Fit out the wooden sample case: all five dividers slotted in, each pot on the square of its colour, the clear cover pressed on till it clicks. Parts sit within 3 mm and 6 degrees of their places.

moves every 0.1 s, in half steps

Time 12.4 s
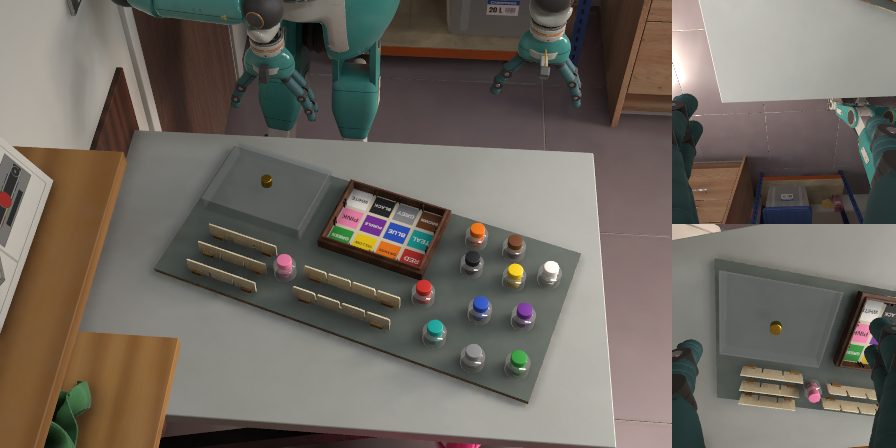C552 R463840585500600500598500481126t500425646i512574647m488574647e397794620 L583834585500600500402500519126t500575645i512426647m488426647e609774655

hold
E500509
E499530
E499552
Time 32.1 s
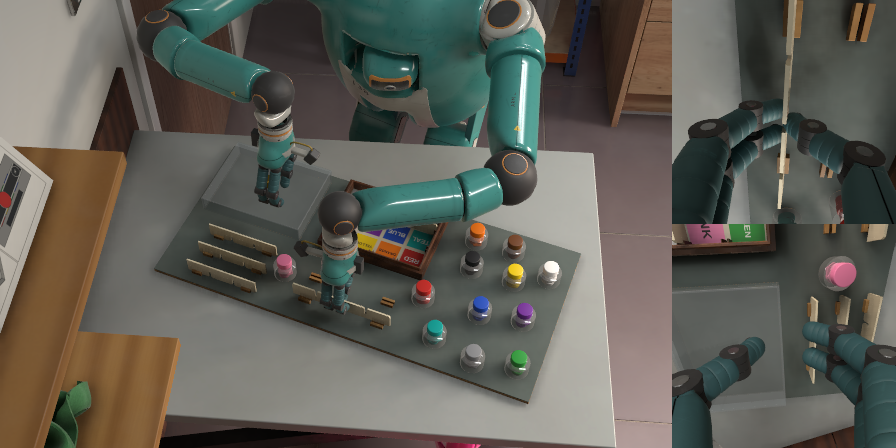C552 R465858548498600493461493408029t500476645i512522646m488522646e412812603 L492880503497600494540507591000t500508645i512494646m488494646e565828528

L509430518
L522444543500500502500
L533470571500500502500
L540488582500500502500
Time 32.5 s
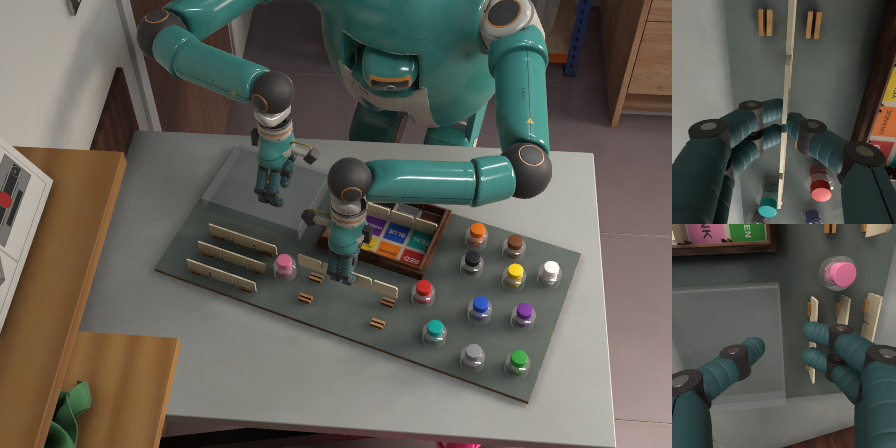C552 R465858548498600493461493408029t500476645i512522646m488522646e412812603 L495869510496600493540508591000t500508645i512494646m488494646e571823527

L542498586500500504500
L542500586
L542502586502500502500
L540508584502500504500
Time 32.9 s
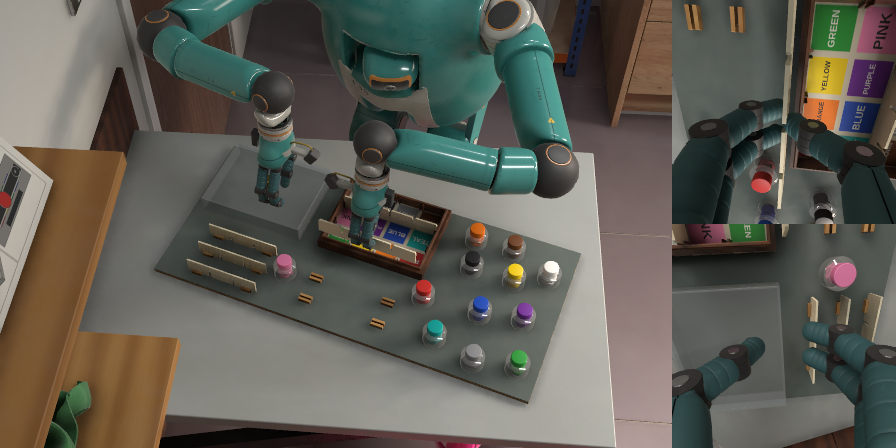C552 R465858548498600493461493408029t500476645i512522646m488522646e412812603 L506868531493599492540510591000t500508645i512494646m488494646e582824528

L536518576500500504500
L525530553
L511536527
L504526510
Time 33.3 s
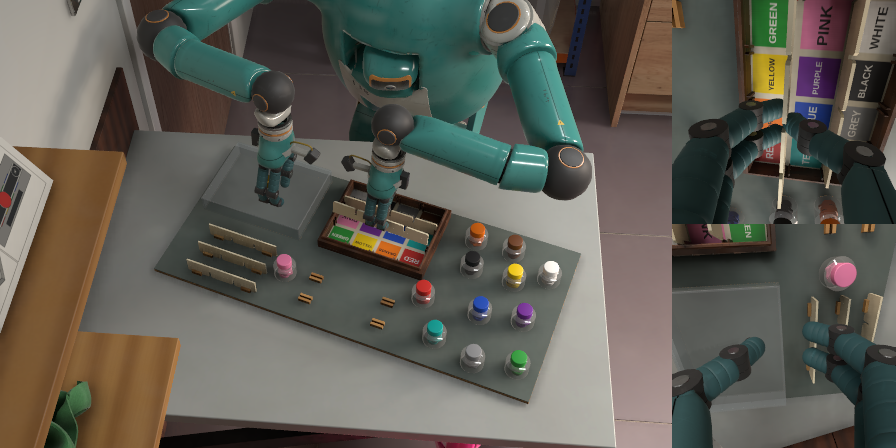C552 R465858548498600493461493408029t500476645i512522646m488522646e412812603 L511874543492599492539511591000t500508645i512494646m488494646e587827529

hold
hold
hold
L498500500
L498502500500500498500
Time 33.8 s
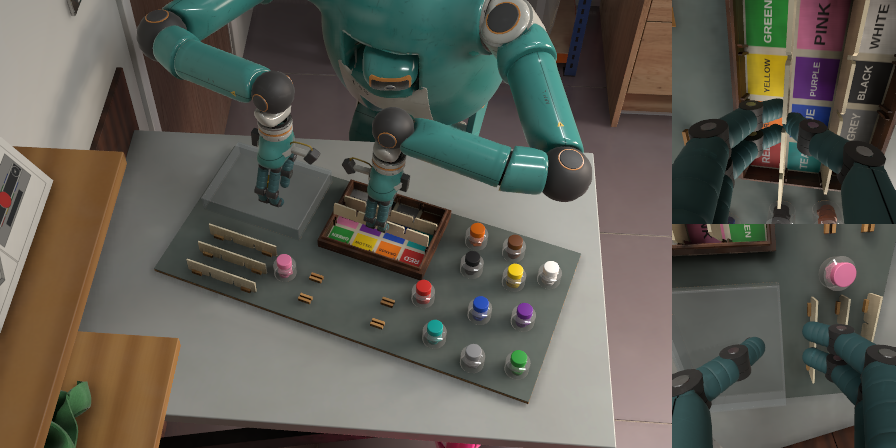C552 R465858548498600493461493408029t500476645i512522646m488522646e412812603 L511875543492599492540510591000t500508645i512494646m488494646e587828529

L498504500
L498506500
L502508500
L504508498
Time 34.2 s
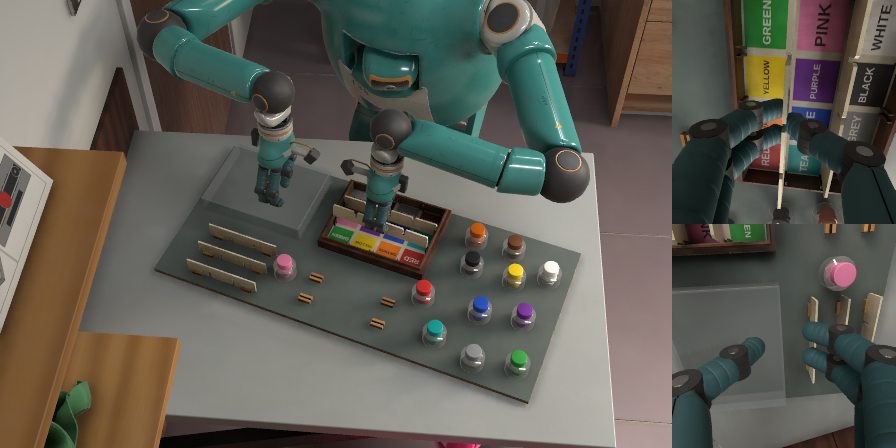C552 R465858548498600493461493408029t500476645i512522646m488522646e412812603 L511876543493599492540510591000t500508645i512494646m488494646e587829529

L504508498
L502510498
L500510500
L500512500500500496500
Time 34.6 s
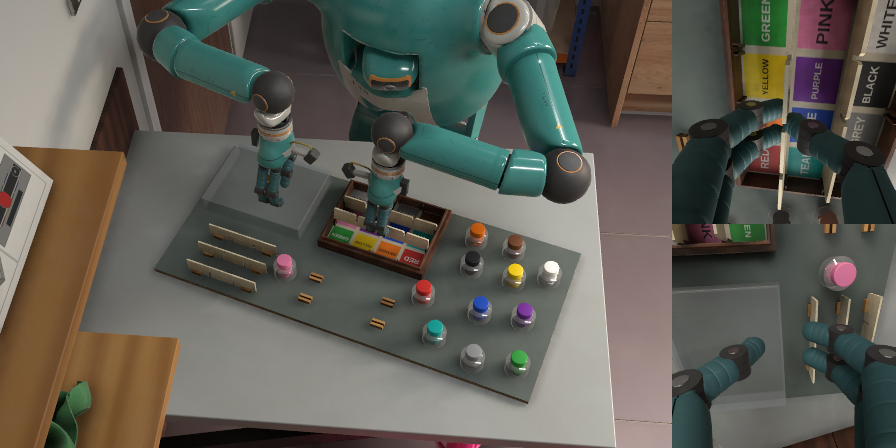C552 R465858548498600493461493408029t500476645i512522646m488522646e412812603 L512878543492599492540510591000t500508645i512494646m488494646e587830529

L500512502
L500510500498500496500
L500510500498500496500
L500510500
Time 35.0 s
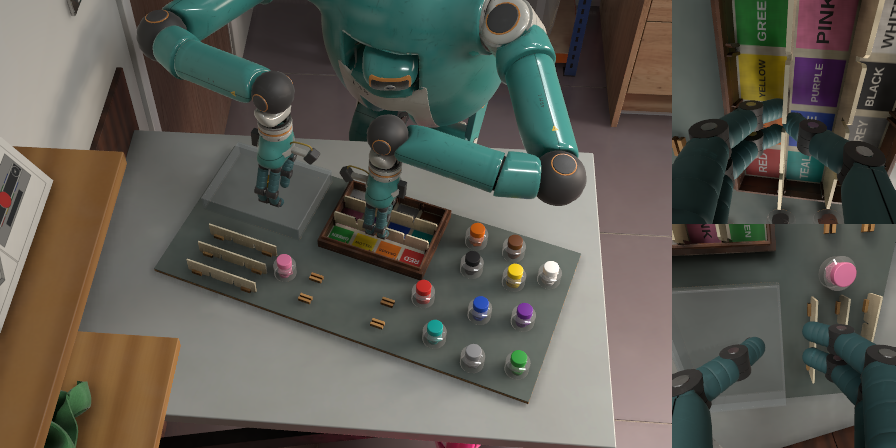C552 R465858548498600493461493408029t500476645i512522646m488522646e412812603 L511881543496600491540510591000t500508645i512494646m488494646e585831529

L500510500500500498500
L500508500
L500506500
hold
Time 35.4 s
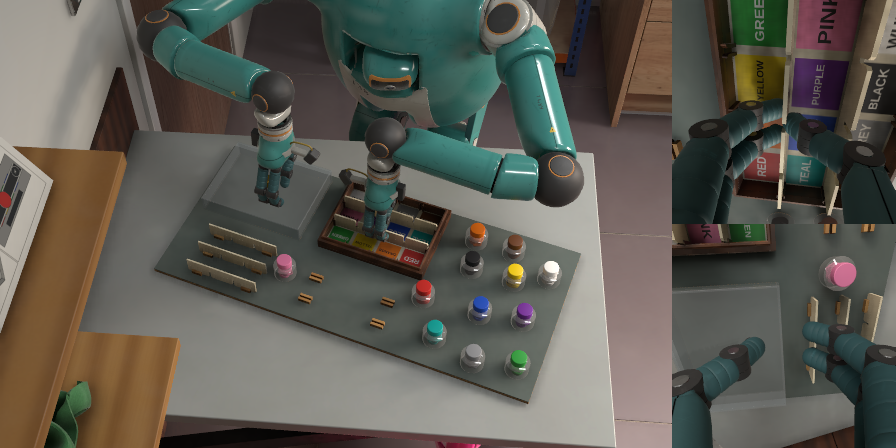C552 R465858548498600493461493408029t500476645i512522646m488522646e412812603 L511882543497600491540509591000t500508645i512494646m488494646e585832529

hold
R484512495 L500500500t500486493i500513494m500513494
R463524490 Lt500501500i500501500m500501500
R447534484 Lt500501500i500499500m500499500
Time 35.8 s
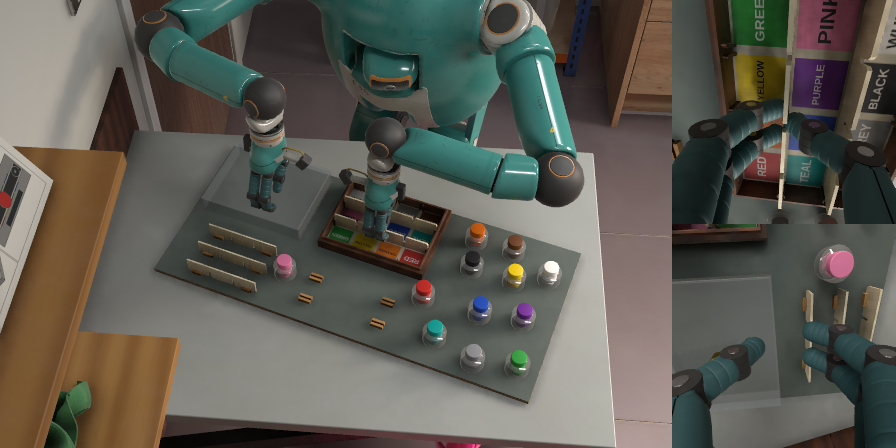C552 R460861547498600493461493408029t500476645i512522646m488522646e410813604 L511882543497600491540509591000t500510645i512494647m488494647e585832529

R437544479 Lt500502500i500497500m500497500
R437554481e483520519 Lt500503500i500496500m500496500
R447556484500500502500 L500498500t500508500i500490500m500490500
R463550490 L500482500t500510500i500489500m500489500
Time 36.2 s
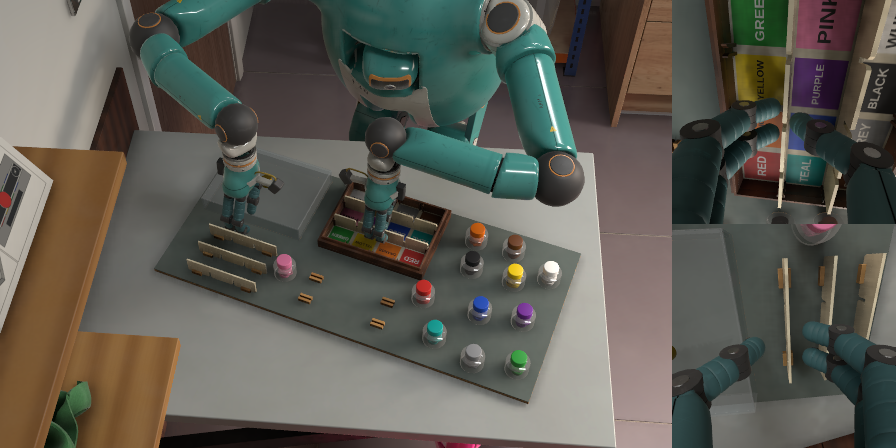C552 R448872543497600494461493408029t500476645i512522646m488522646e407818608 L511882543497600491540509591011t500515645i512487647m488487647e585831529

R482540495 L500462500500498500500t500507500i500492500m500492500
R492522496 L500436500500490500500
R498508500 L506420498502480500500
L529430487504472500500
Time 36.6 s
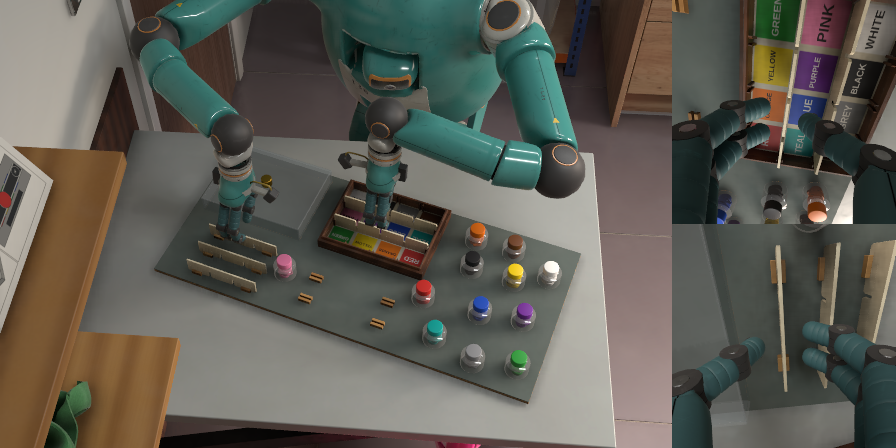C552 R446876542497600494461493408029t500476645i512522646m488522646e406821609 L513867543497600492530509595022t500520645i512481647m488481647e584825528

L557448475504468500500
L576468466504466500500
L584482464504466500500
L586488464506468500500
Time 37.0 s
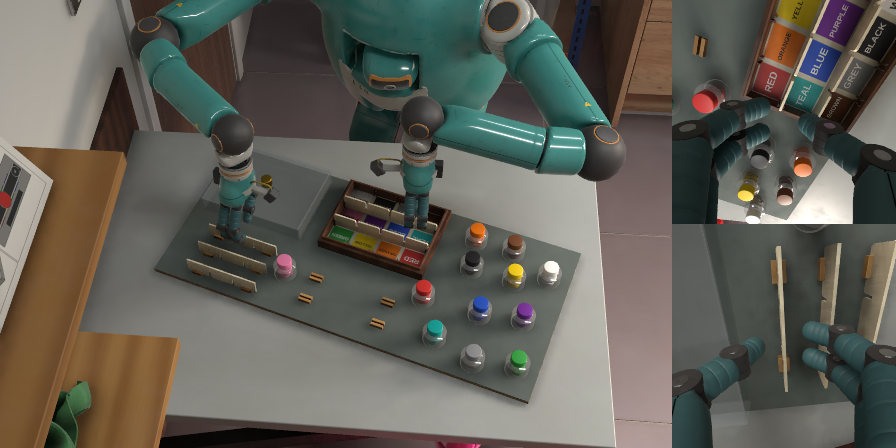C552 R446876542497600494461493408029t500476645i512522646m488522646e406821609 L529861536499600494506506600022t500520645i512481647m488481647e600818532

L586490462506468500500
L586490462504466500500
L588490464504466500500e579456552
L586490464504468500500e573452557
